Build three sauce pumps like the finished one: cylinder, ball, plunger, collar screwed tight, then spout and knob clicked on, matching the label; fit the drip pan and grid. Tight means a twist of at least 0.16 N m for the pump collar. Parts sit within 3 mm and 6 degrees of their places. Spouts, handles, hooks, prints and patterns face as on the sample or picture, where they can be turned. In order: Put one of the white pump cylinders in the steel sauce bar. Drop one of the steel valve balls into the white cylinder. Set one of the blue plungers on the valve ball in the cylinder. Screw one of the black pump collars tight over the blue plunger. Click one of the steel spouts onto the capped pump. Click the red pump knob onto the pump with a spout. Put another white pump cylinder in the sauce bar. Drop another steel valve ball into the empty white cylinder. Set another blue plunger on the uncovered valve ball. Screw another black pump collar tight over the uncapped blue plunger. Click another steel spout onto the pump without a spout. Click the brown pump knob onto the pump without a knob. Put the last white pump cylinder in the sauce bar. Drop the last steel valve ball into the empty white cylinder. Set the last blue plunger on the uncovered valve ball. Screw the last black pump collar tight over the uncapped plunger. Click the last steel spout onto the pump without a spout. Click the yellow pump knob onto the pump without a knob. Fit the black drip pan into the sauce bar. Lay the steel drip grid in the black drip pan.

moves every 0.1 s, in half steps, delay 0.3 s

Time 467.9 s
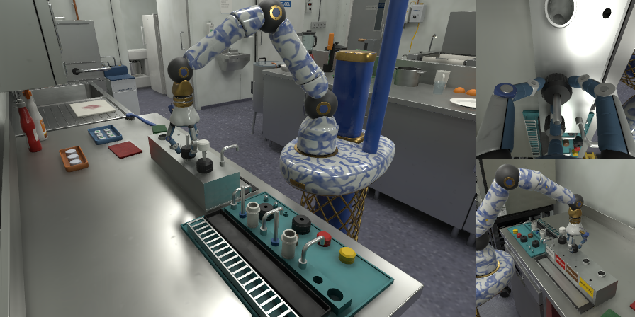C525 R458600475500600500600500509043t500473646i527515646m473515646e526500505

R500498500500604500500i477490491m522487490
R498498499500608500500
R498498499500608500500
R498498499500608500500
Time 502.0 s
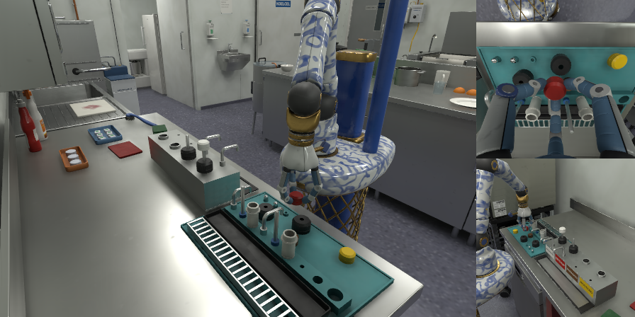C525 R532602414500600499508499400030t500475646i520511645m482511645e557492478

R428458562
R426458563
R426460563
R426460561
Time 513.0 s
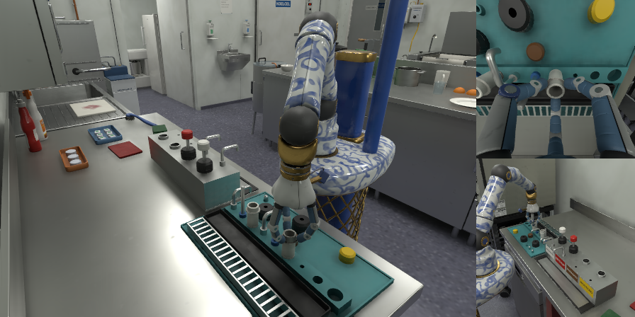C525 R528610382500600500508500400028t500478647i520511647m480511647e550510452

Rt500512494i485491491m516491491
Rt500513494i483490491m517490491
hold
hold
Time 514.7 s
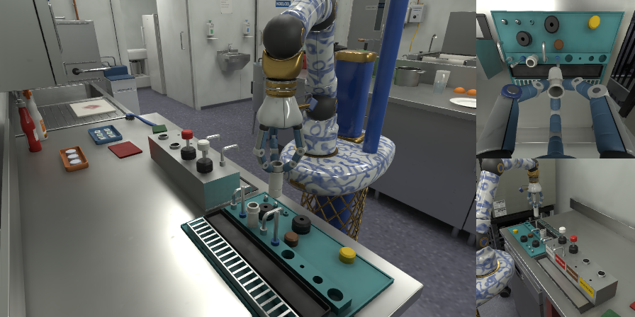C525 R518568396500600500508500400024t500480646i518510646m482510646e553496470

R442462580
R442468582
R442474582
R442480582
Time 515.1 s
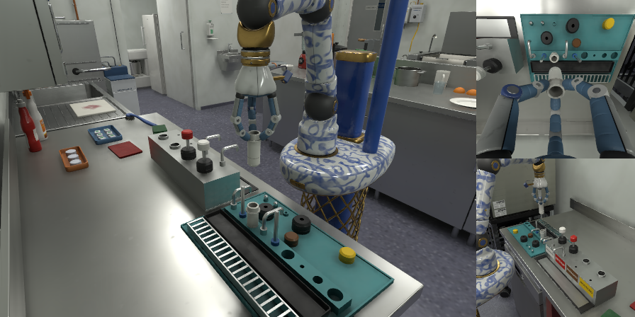C525 R506558413500600499508499400024t500480646i518510646m482510646e553493480

R441482584
R440486586
R438488585
R438492585
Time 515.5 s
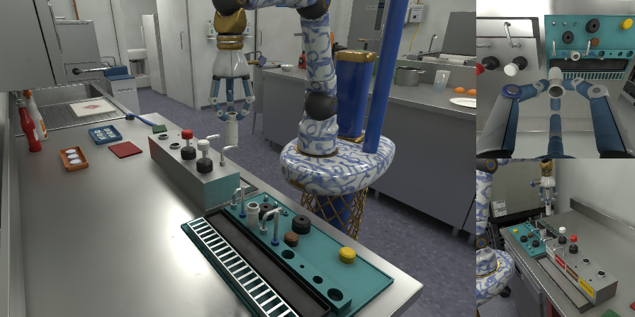C525 R492553431500600499508499400024t500480646i518510646m482510646e553491487

R438494585
R438496585
R438498585
R440502586
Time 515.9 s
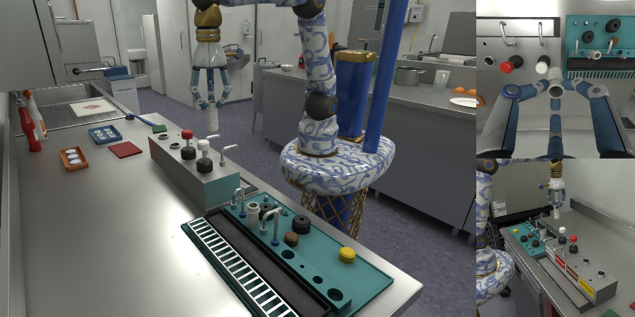C525 R479552449500600500508500400024t500480646i518510646m482510646e550491491

R440506586
R440512586
R439516583
R439524583
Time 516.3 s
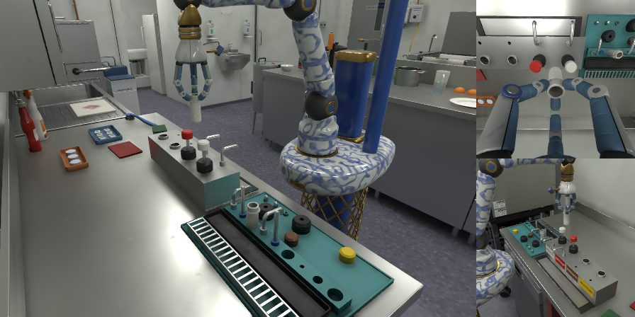C525 R465552468500600500508500400024t500480646i518510646m482510646e543493493

R442534580
R447550574
R453564565501502503500
R466578549
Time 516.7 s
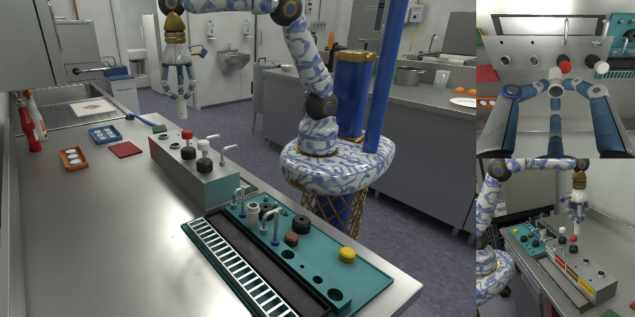C525 R452557486501600500508500400024t500480646i518510646m482510646e533497496

R479584532
R487570516
R496550505
R500524500500500500500
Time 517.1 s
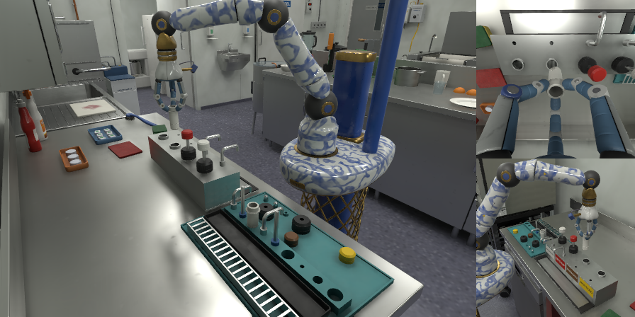C525 R444574497500600500507500400024t500480646i518510646m482510646e525501498

R503506499
hold
hold
hold
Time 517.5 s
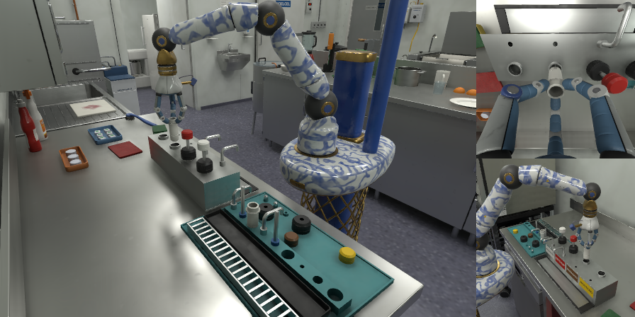C525 R443580498500600500507500400024t500480646i518510646m482510646e524502498

R498514499m517492491
R498532499
R500544500
R500550500
R500556500
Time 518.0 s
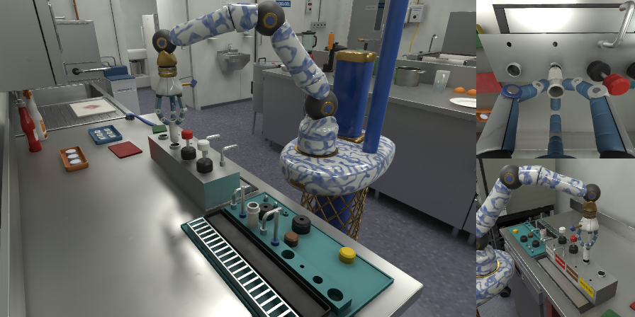C525 R443584498500600500507500400024t500480646i518510646m482510646e523503498

R500560500
R500550500
R500534500
R502518501
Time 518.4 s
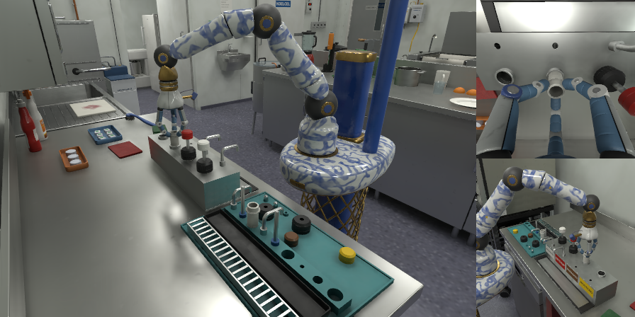C525 R443596498500600500507500400024t500480646i518510646m482510646e520505498

hold
hold
Rt500506497i491495496m509496496
Rt500499500i499500500m501500500
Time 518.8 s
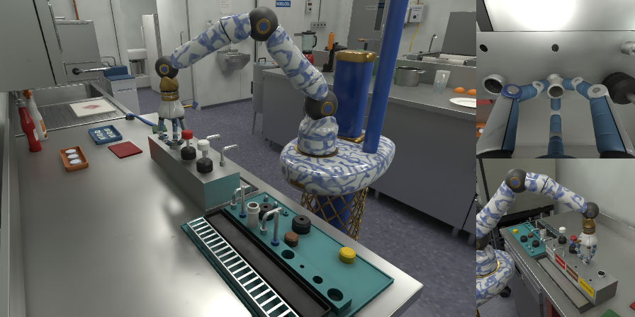C525 R443601498500600500507500400025t500480646i518510646m482510646e519506498

Ri501500500m499500500
Rt500499500i502501500m498501500
Rt500498500i502501500
Rt500497500i502502500m498501500
Rt500494500i504503500m495503500
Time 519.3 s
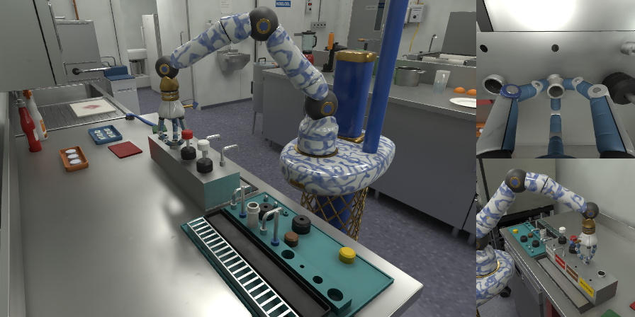C525 R443601498500600500507500400028t500478646i520511647m481511647e519506498

hold
hold
hold
hold
hold
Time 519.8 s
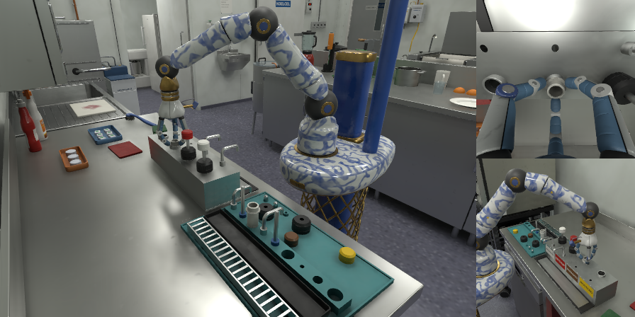C525 R443601498500600500507500400038t500472646i524514647m477514647e519506498

R500476500t500504500i495497500m505497500
R500450500
R506424496500504500500t500504500
R514408491500508500500t500504500i496498500m504497500
R532406478500510500500t500504500m503498500
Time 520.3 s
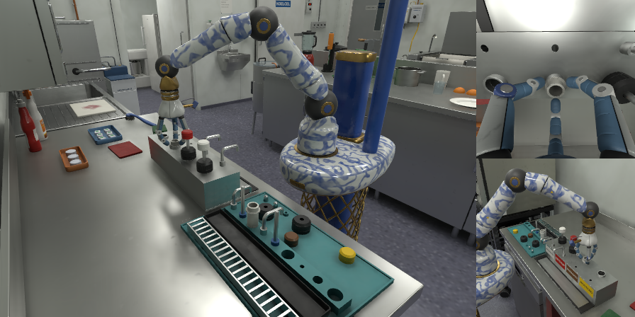C525 R443597498500600500507500400036t500473646i523513647m477513647e521505498

R548414465500512500500t500503499i495497498m505497498
R566438448501514498500t500501500i499499500m501500500
R580464439501516498500t500501500i497498499m503499499
R586490435501516498500t500504499i494497498m506497498
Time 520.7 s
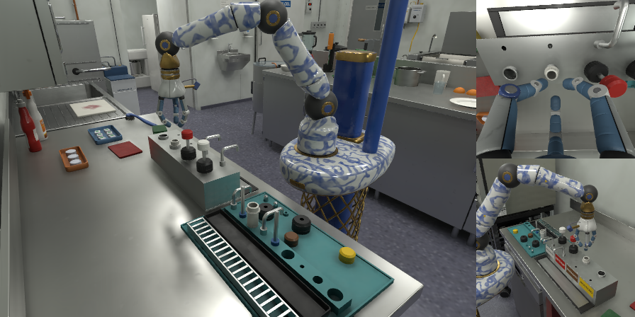C525 R448578494499600500501500400026t500478646i518510647m482510647e531498497

R588508434499518497500t500500501i499500500m501500500
R588522434499518497500t500500501i502501501m498501501
R586530435498518499500
R585536437498518499500
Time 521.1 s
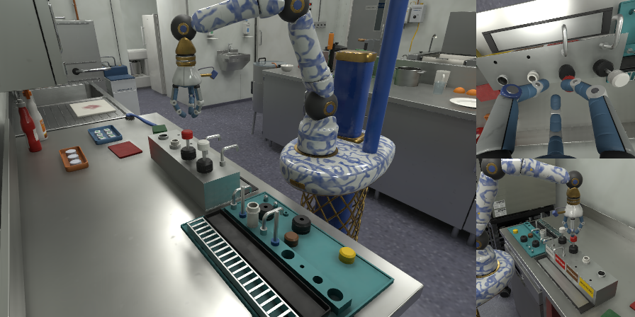C525 R465572482499600500489500401018t500481646i514508645m486508645e546491496

R583542438501520498500
R580546439501520498500
R579548441499518497500
R579548441498518499500
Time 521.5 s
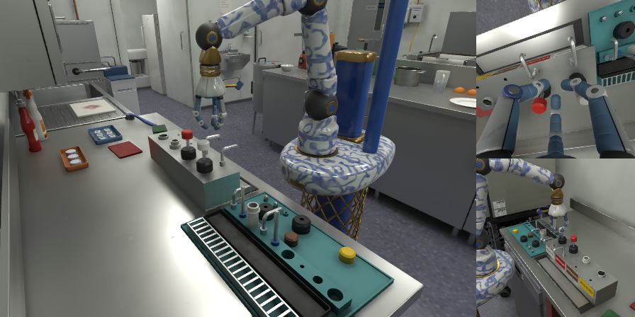C525 R484579468499600500475500403023t500480647i517509647m483510647e557488497

R577552442498518499500
R577554442499516497500
R576554444499516497500
R573556445498516499500
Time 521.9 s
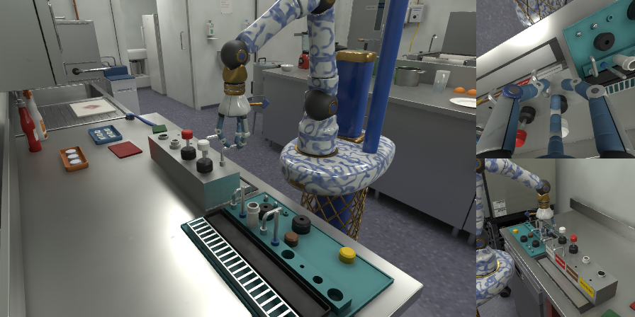C525 R502589455499600500461500408023t500480647i517509647m483510647e561487497

R571562446498514499500
R562570451498512499500
R552576460498510499500
R533566476
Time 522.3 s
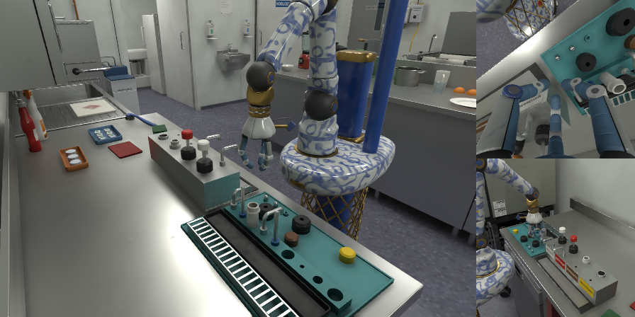C525 R518602443500600500451500413023t500480647i517509647m483510647e560489491

R513548490498502499500e486514460
R503526499e492508476
R500508500e497502492
Re498502499
